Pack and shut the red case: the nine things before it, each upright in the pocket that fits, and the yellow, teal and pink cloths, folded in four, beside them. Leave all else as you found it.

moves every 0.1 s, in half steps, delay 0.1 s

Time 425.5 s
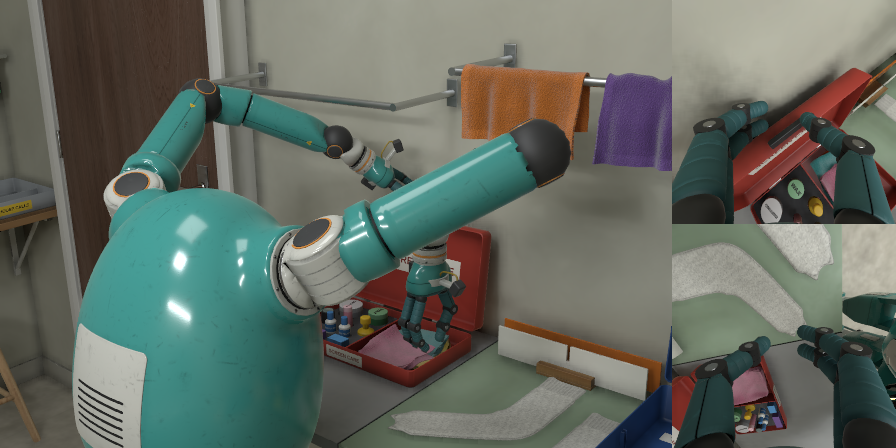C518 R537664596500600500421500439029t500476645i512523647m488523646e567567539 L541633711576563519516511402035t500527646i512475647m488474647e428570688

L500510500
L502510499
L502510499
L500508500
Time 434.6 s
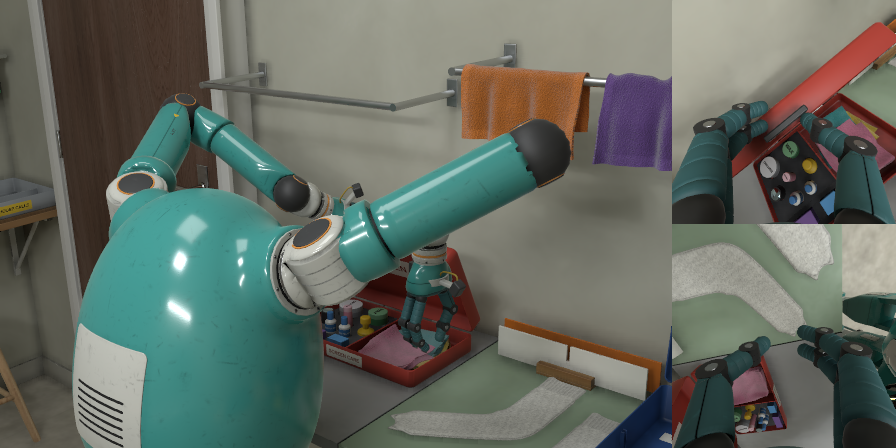C518 R537664596500600500421500439029t500476645i512523647m488523646e567567539 L517644684574553541519542411035t500527645i512475647m488474646e417579694

L499502498t500502500i500497499m500498500
L497504499502504504500
L495506498504508503500t500503500i500496500m500496500
L490504498504508504500
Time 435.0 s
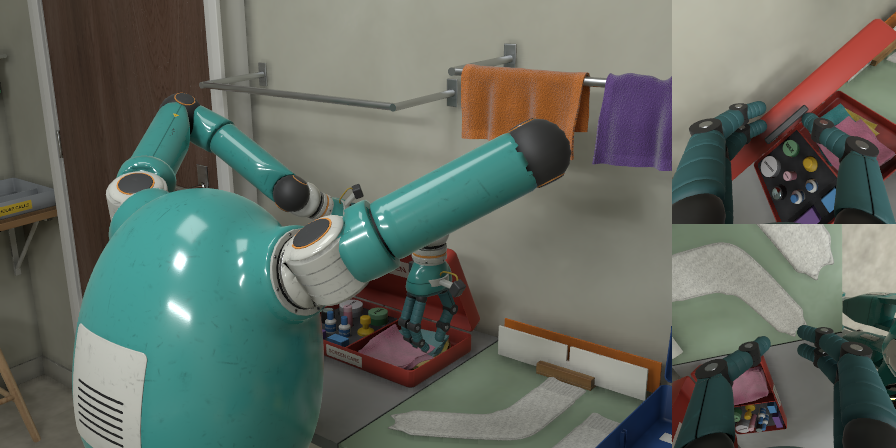C518 R537664596500600500421500439029t500476645i512523647m488523646e567567539 L517645684574554540516544411039t500529645i512472646m488473646e417578694

L489506496504508504500t500504500i500496500m500495500
L491504496506510504500
L491506496506510504500t500504500i500496500m500495500
L491506496504510504500
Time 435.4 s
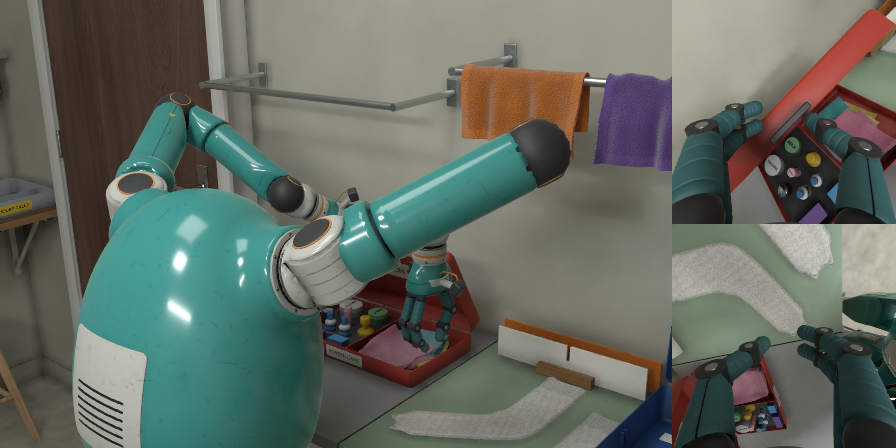C518 R537664596500600500421500439029t500476645i512523647m488523646e567567539 L514646683575554537509548413047t500533645i512468646m488468646e414578694

L491506496505510506500t500504500i500496500m500495500e494490496
L492506497507510505500e496488496
L493506495506510504500t500504500i500496500m500494500
L493506495504508504500m500497500
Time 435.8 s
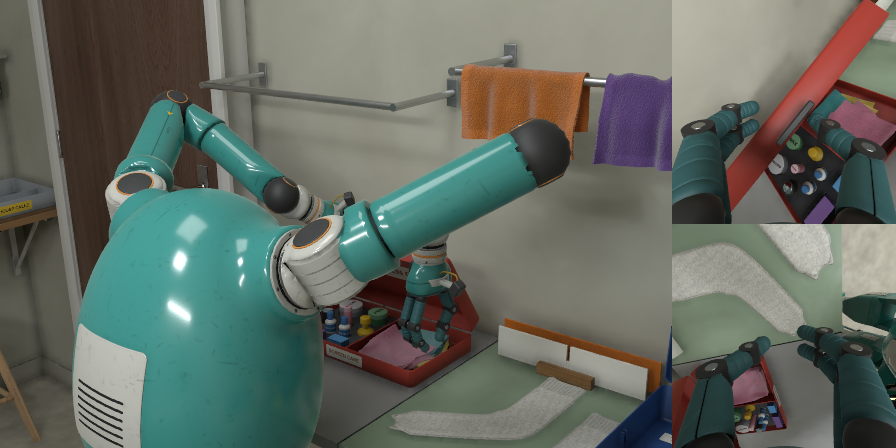C518 R537664596500600500421500439029t500476645i512523647m488523646e567567539 L513647682576556534501551414054t500536645i512465646m488464646e412577693

L493508495505510506500t500504500i500496500m500497500
L493508495507510505500
L493508495506510504500t500504500i500496500m500497500
L492508493504510504500
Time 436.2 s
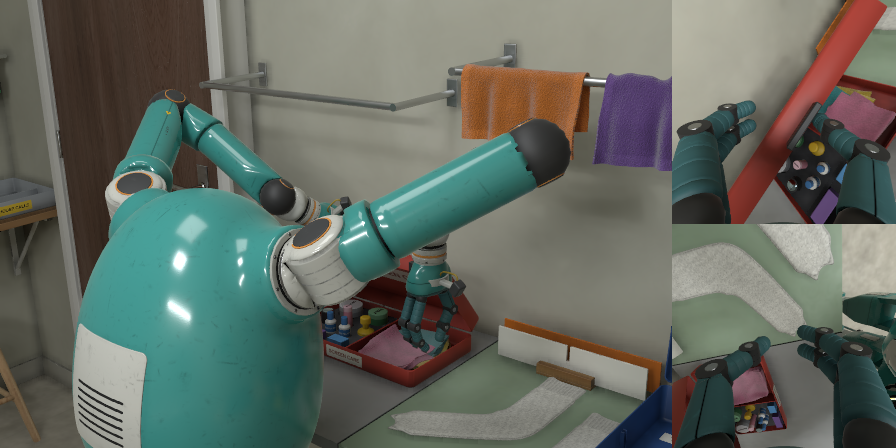C518 R537664596500600500421500439029t500476645i512523647m488523646e567567539 L511649681576557531492555417063t500541645i512461646m488460646e411576693

L492510493505510506500t500505500i500496500m500496500e493510504
L495510494507508505500t500504500e492512506
L495510494506508504500t500505500i500496500m500496500e494514505
L495508494506510504500t500503501e490508503
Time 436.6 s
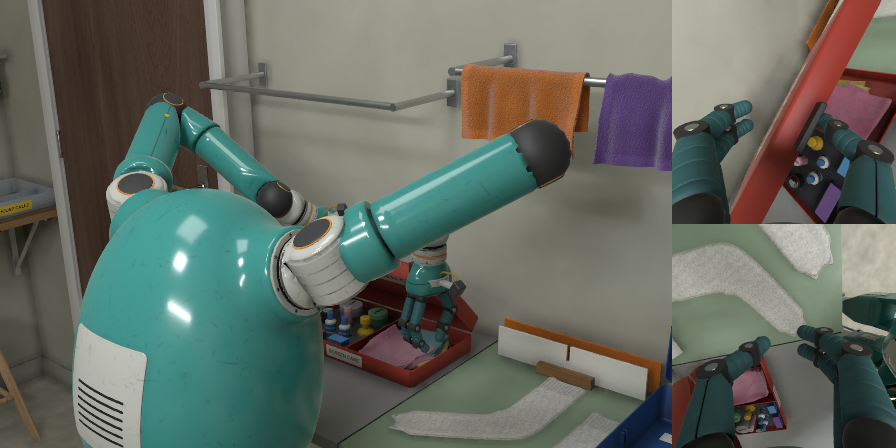C518 R537664596500600500421500439029t500476645i512523647m488523646e567568539 L509651679576558528484559420072t500546645i512457646m488457646e409578694

L492514493505512506500t500504501i500496500m500496500e492510502
L494512492507510505500e493510504
L494516492507510505500t500503500i500496500m500496500e496514504
L493518490505510506500e496514504
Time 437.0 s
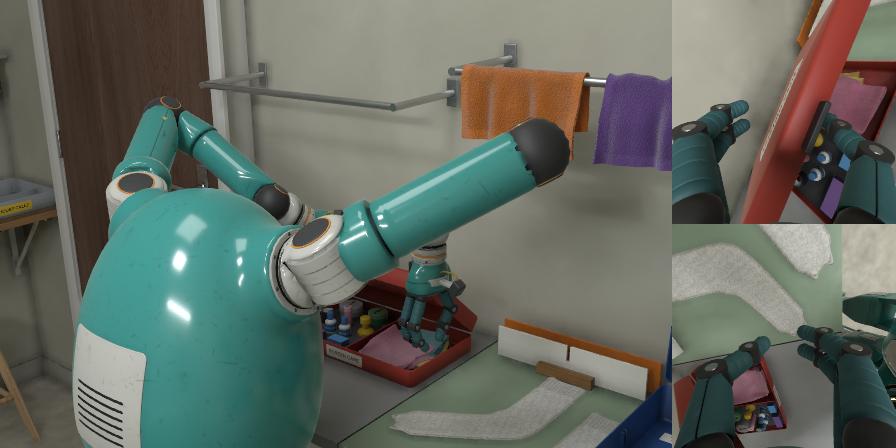C518 R537664596500600500421500439029t500476645i512523647m488523646e567567539 L508654677576560525476562425081t500551646i512453646m488453646e408580694

L493518490504510504500t500502500i500497500m500497500e496514504
L492520488506510504500e498518505
L493520490506508504500t500501500i500498500m500498500e499518507
L493520490504506504500e498520505
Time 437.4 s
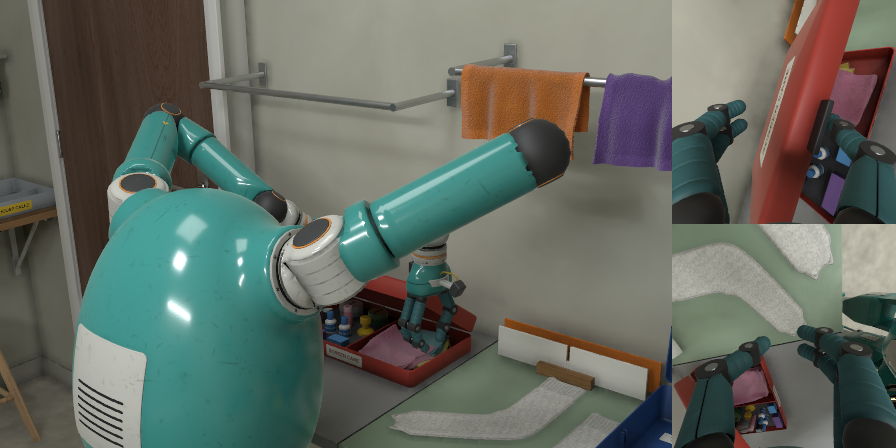C518 R537664596500600500421500439029t500476645i512523647m488523646e567567539 L506658675576562522468564430087t500554646i512450646m488450646e407584695

L491520491502506504500t500499499e496522504
L492516493e493522504
L493520495500500500500t500498500e496526506
L496510497t500498500e496520504
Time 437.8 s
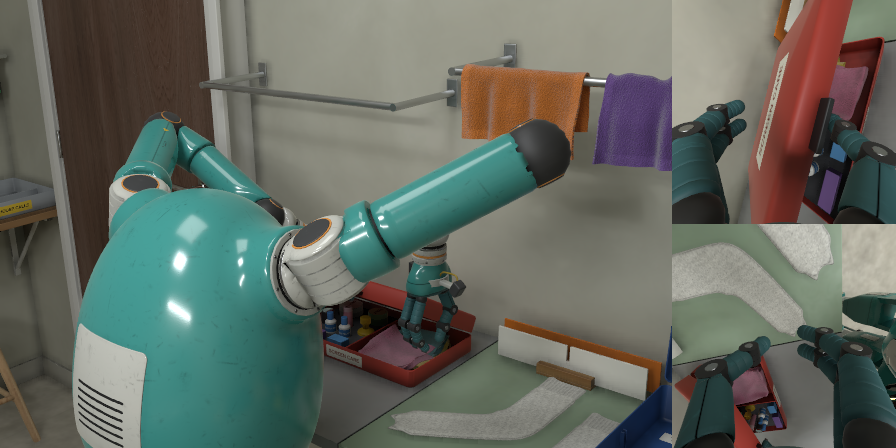C518 R537664596500600500421500439029t500476645i512523647m488523646e567568539 L504662673575563520465564432088t500554645i512449646m488449646e406588697

L496508497e495516503
Lt500498500e496508502
Lt500498500
hold
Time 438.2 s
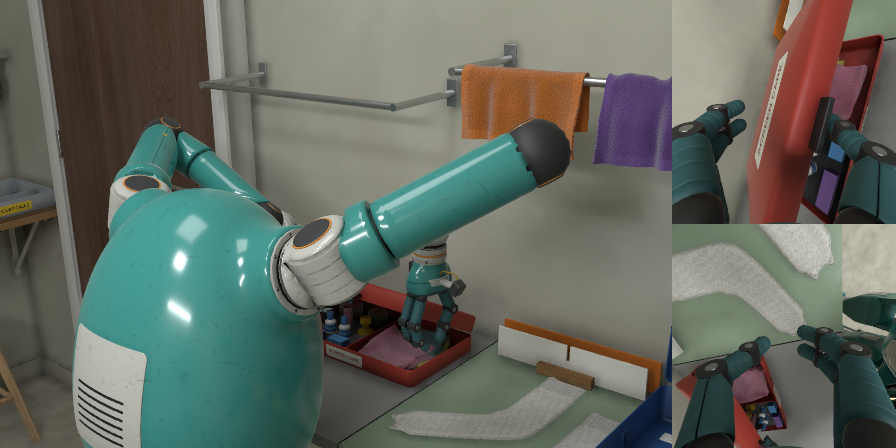C518 R537664596500600500421500439029t500476645i512523647m488523646e567567539 L504663672575562521465564432087t500553645i512449646m488449646e405592697

Lt500498501
hold
Lt500498501
hold
Lt500498500
hold
L500502500
L500504500e494514501
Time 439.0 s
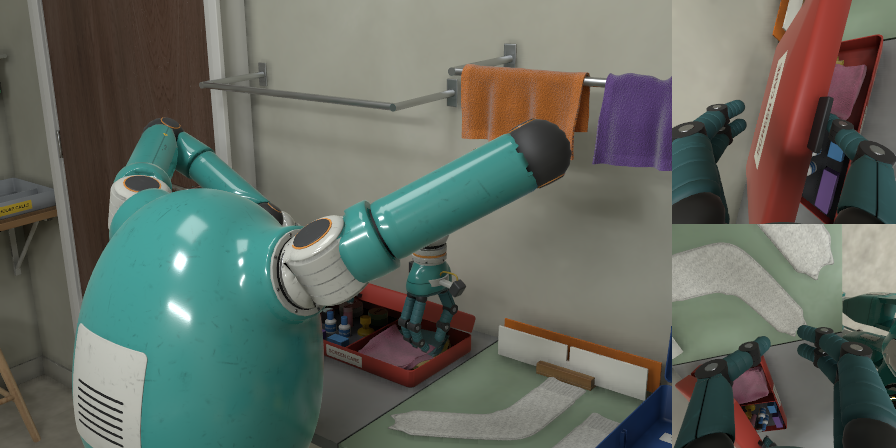C518 R537664596500600500421500439029t500476645i512523647m488523646e567568539 L504663672575562521465564432085t500552646i512449646m488449646e405592697

L497510499e490524503
L495514498e490526503
L493520495e489536505
L493518495e487544505
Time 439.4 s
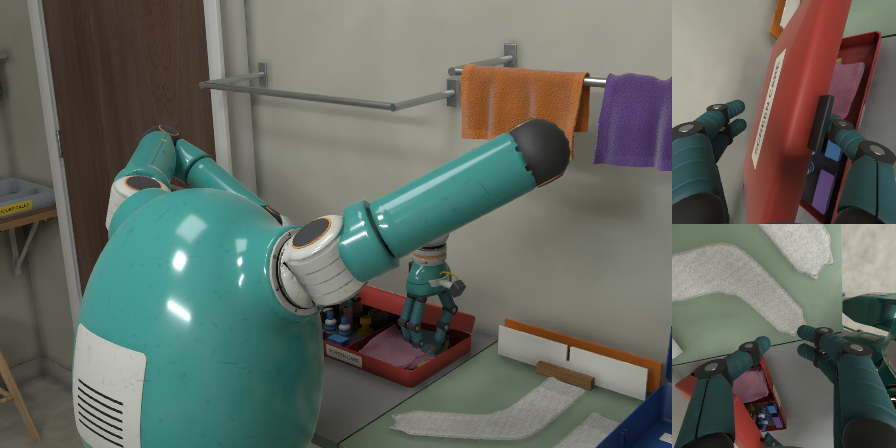C518 R537664596500600500421500439029t500476645i512523647m488523646e567567539 L503666672575562520465564432085t500551646i512449646m488449646e404596698

L493520495e484550504
L496520496e482552500
L496520496t500500499e481552498
L494520496e480554497
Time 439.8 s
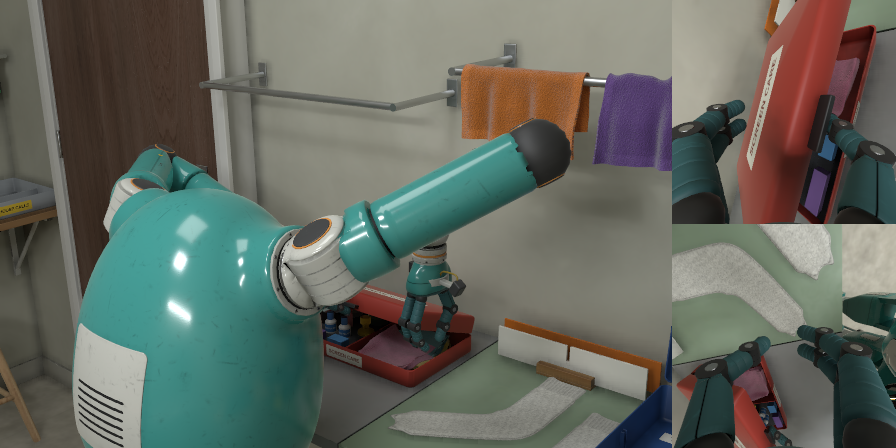C518 R537663596500600500421500439029t500476645i512523647m488523646e567567539 L502670670575562520465564432085t500552646i512449646m488449646e401606698

L496522496e482558496
L496520496e480556492
L496520496t500499501e479556490
L494520496e479558486
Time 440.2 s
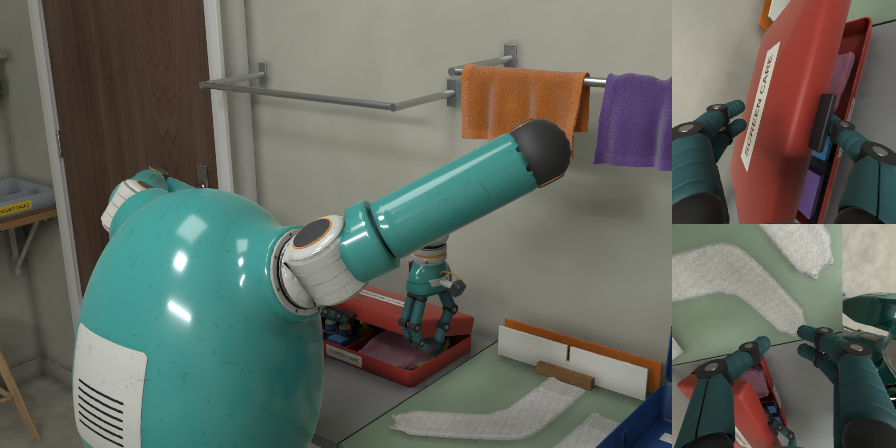C518 R537663596500600500421500439029t500476645i512523647m488523646e567568539 L501674669576562520465564432086t500552645i512449646m488449646e397618697

L496522496e478558484
L496520497e479558481
L496522497e481558480
L496524497e482558478
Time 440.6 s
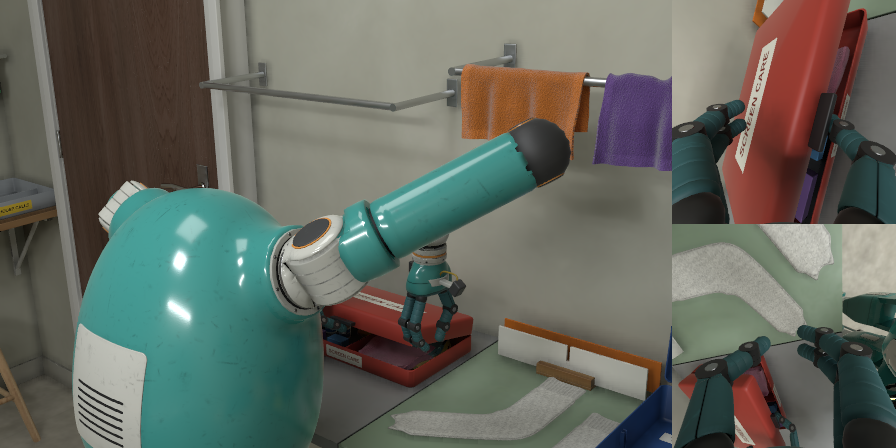C518 R537663596500600500421500439029t500476645i512523647m488523646e567567539 L500678669576562520465565432086t500553646i512449646m488449646e392630694

L497520499e483556475
L497520499500498500500e483554471
L497520499e486550471
L498516501500500500500e487542475
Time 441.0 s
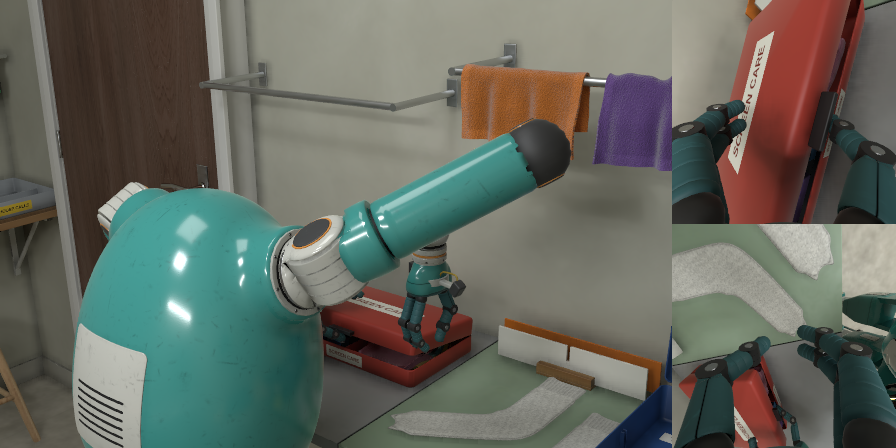C518 R537663596500600500421500439029t500476645i512523647m488523646e567568539 L500683668576562520466565432086t500553646i512449646m488449646e388643689

L498514501e491532482
L500506500e495520487
Le498508492
Lt500498500
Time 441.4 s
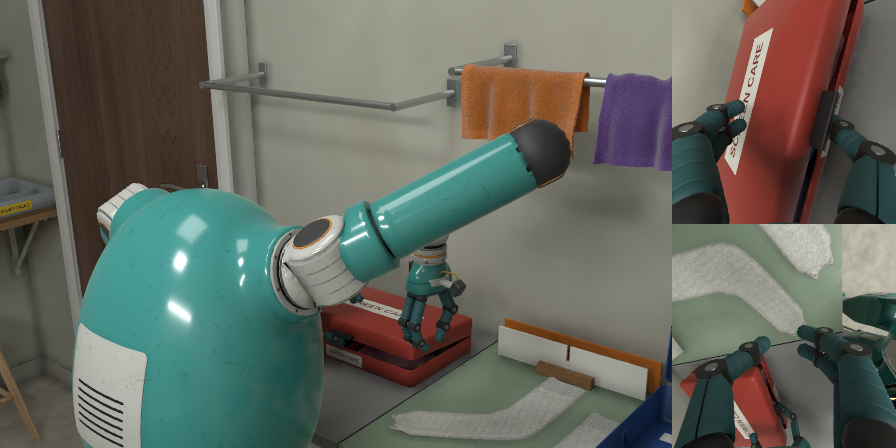C518 R537663596500600500421500439029t500476645i512523647m488523646e567568539 L499685668576562520465564432086t500553646i512449646m488449646e386650684

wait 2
L500500500
L499502498
L499504498e498514492
L499506498e495520487
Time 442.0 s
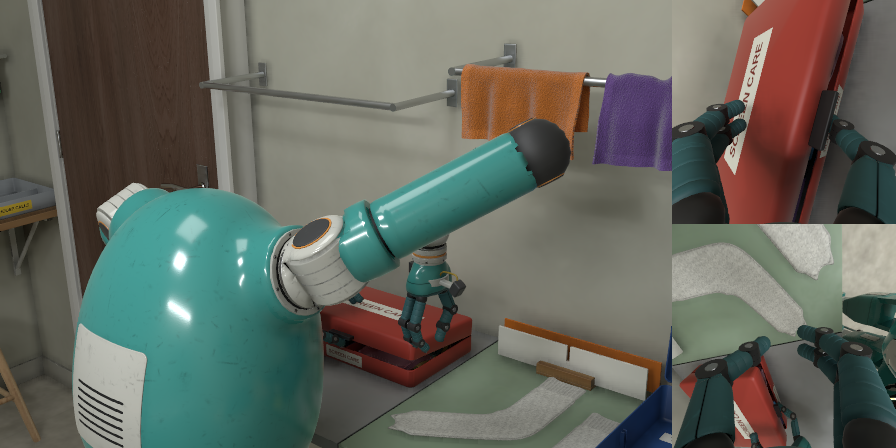C518 R537664596500600500421500439029t500476645i512523647m488523646e567567539 L499686668576562520465565432086t500552646i512449646m488449646e386650684

L497508499e495520485
L497508499501500502500e495518487
L499508498e497518486
L500508500e497516486
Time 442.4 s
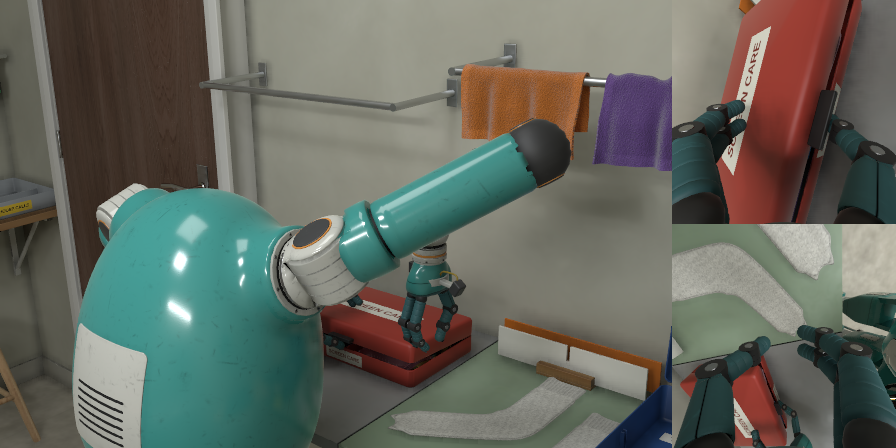C518 R537664596500600500421500439029t500476645i512523647m488523646e567568539 L499687668576562520465565432085t500552646i512449646m488449646e384655681

L500508500e495516487
L500510500e495518487
L500506500t500501500e495516487
L500506500t500501500e495514487
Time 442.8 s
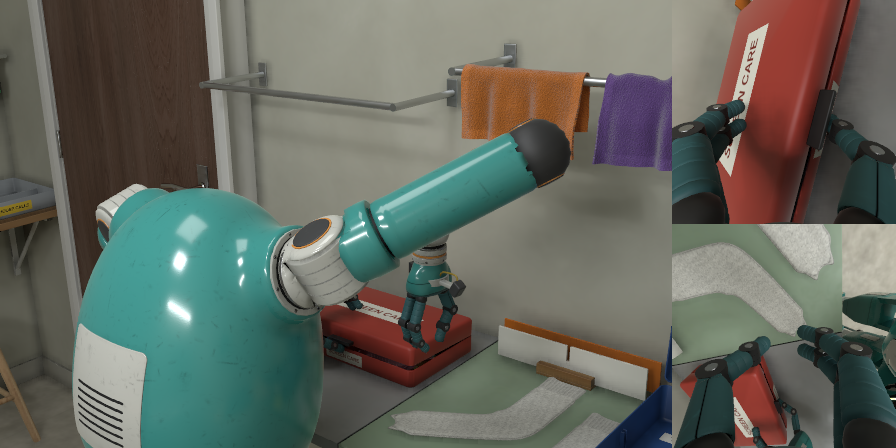C518 R537664596500600500421500439029t500476645i512523647m488523646e567568539 L499689667575562520465565432085t500551646i512449646m488449646e384658678

L500508500e497516486
L500510500e497516486
L498508501e495516487
L500506500e497514486
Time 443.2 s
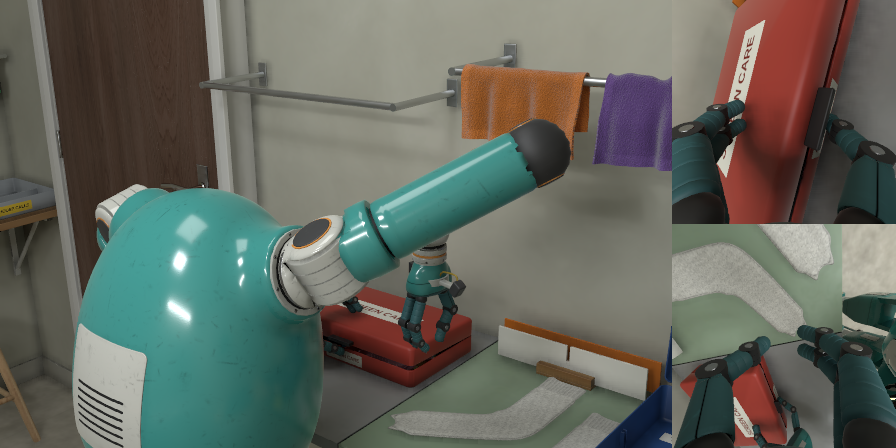C518 R537664596500600500421500439029t500476645i512523647m488523646e567568539 L499691668575563520465564432085t500552646i512449646m488449646e383661675

L499510498e497514486
L500508500e497512486
L500510500e497514486
L501510502m500503501e498514487
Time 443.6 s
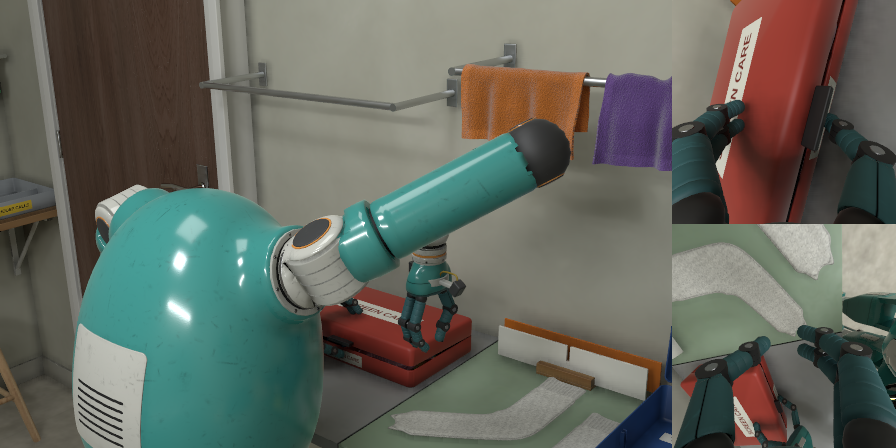C518 R536664596500600500421500439029t500476645i512523647m488523646e567567539 L499692667576562521465565432087t500552646i512449646m488447646e382664672

L499512503e499510489
L499510503m500505502e499506494
Lm500506502
Lm500507502
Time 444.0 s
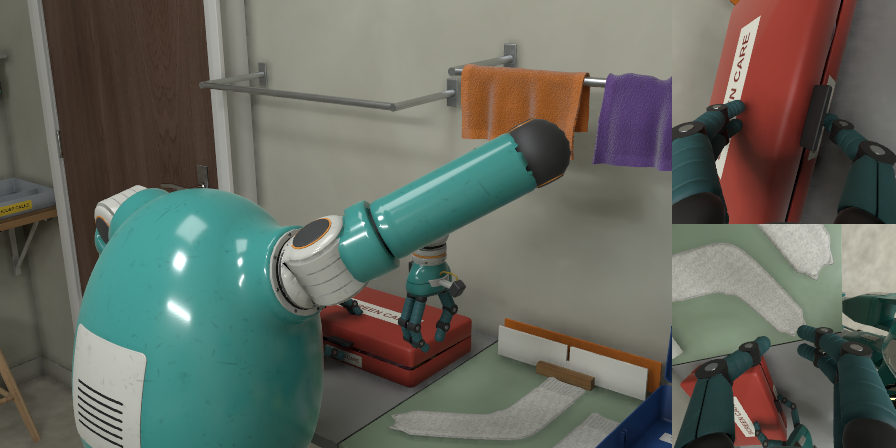C518 R536663596500600500421500439029t500476645i512523647m488523646e567567539 L499692667576561521466566433088t500552646i512449646m488445646e382667669

Lm500508501
L501508502m500509501
Lm500510501
hold
Lm500510501
Lm500511501
hold
Lm500512501
L500510500
L500512500
Lm500513502e501506493
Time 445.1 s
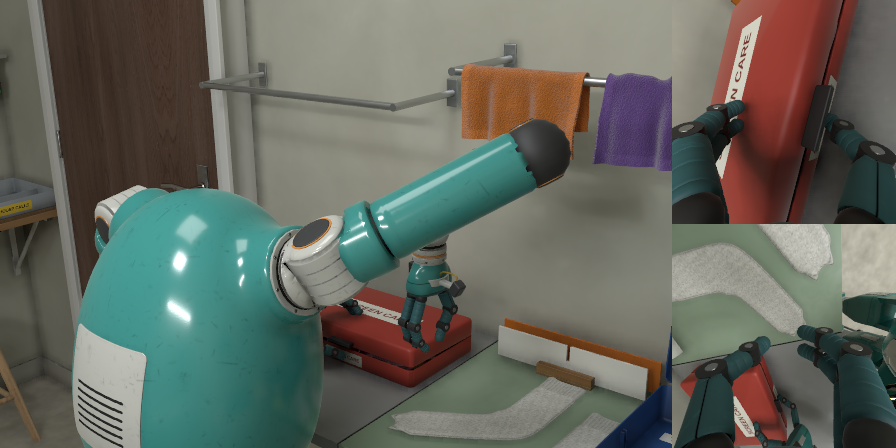C518 R536664596500600500421500439029t500476645i512523647m488523646e567568539 L499692668576561522466566433087t500552646i512449646m488447646e382667669

L498514501
Lm500514502
L500514500
L500516500m500515501
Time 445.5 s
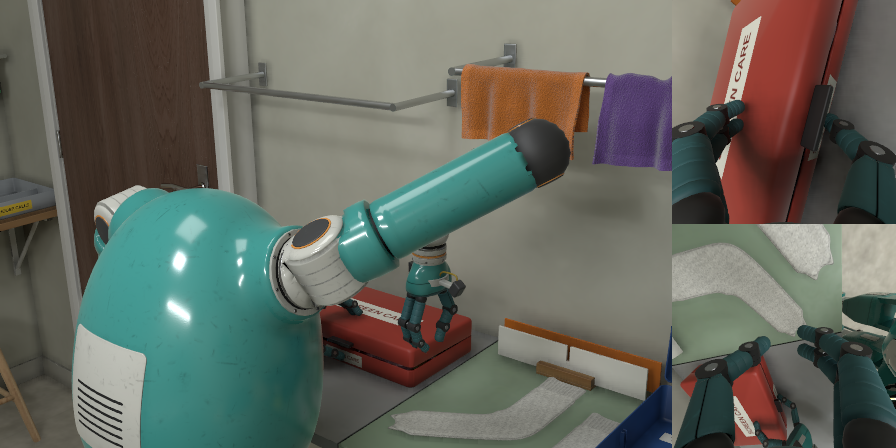C518 R536664596500600500421500439029t500476645i512523647m488523646e567567539 L499693668577561522466567434087t500552646i512449646m488446646e381668668

Lm500516501e502506495
L501512502
hold
L500514500
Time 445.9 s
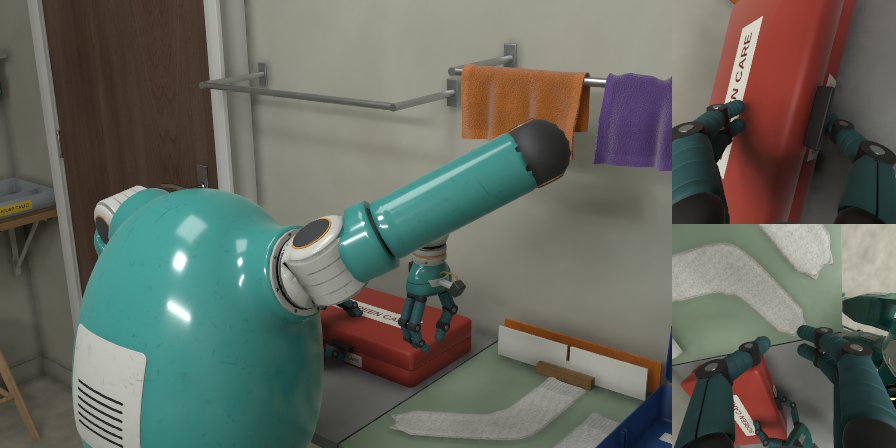C518 R536664596500600500421500439029t500476645i512523647m488523646e567568539 L499693668577561522466567434086t500552646i512449646m488448647e381669667

L500516500m500515500
Le502506495
L498516501
L498516501
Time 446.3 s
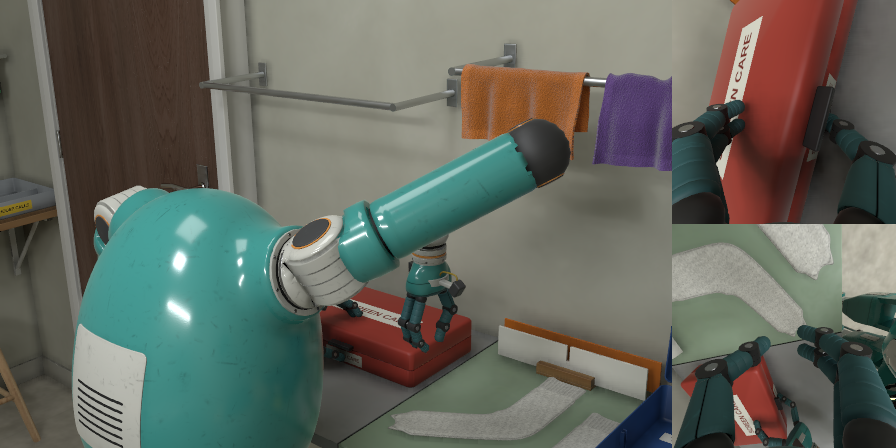C518 R536664596500600500421500439029t500476645i512523647m488523646e567567539 L499693667577560522466567434087t500552646i512449646m488447646e381670666

hold
Lm500517501
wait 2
L498512501m500518501
L498508501
L497500499
L495494494
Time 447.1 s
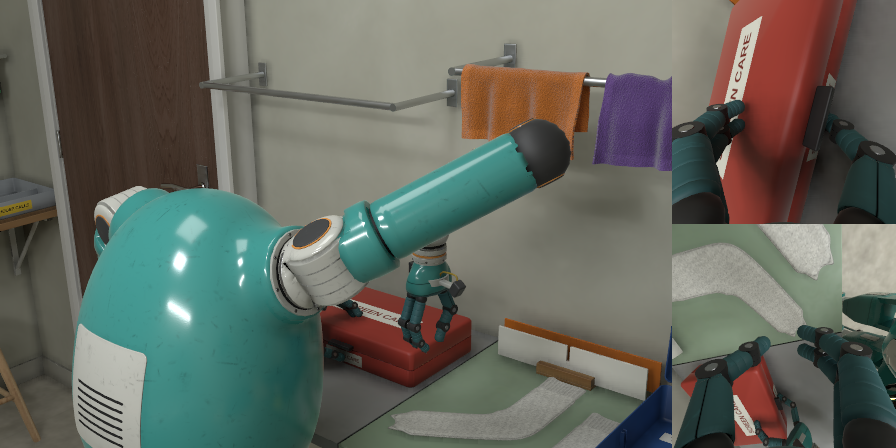C518 R536664596500600500421500439029t500476645i512523647m488523646e567568539 L499693668577560522466567434086t500552646i512449646m488448646e381670666

L488494486m500516500
L480496479e488514477
L478498478496500502500m500509500e484522463
L478494480495500503500m500506500e488518468
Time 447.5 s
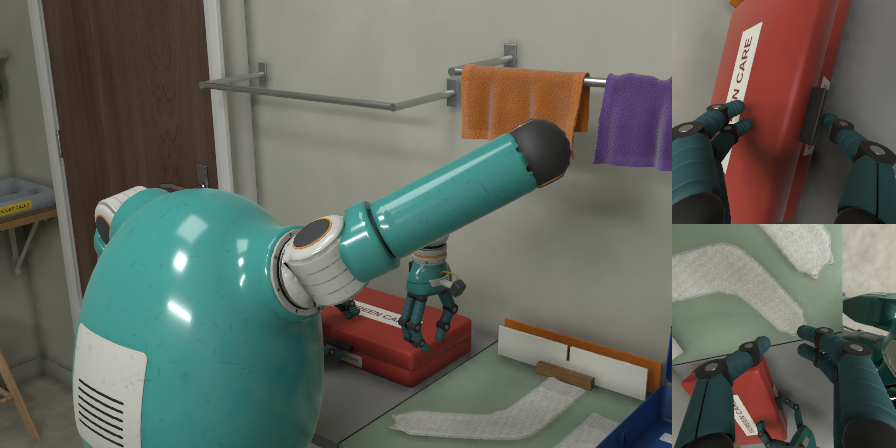C518 R537663596500600500421500439029t500476645i512523647m488523646e567568539 L497691665576562521465566433082t500552646i512449646m488457647e380670665

L485484488494500505500m500504500e500504491
L491476496492500506500m500500499
L496468502490498507500m500493499
L496468502491500509500m500489499
